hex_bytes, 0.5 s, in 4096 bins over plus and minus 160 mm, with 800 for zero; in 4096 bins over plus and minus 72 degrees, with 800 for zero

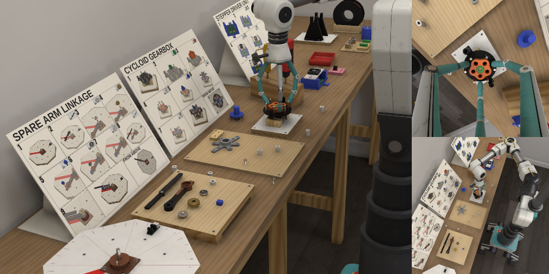R 185 702 1620, 0 100 0, 3 0 100, 63, tips 0 -38 199, 33 19 199, -33 19 200. Camera 770, -3 44 90, 100 6 0

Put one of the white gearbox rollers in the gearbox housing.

8008027A7800800800A3E800800800800800800800800800
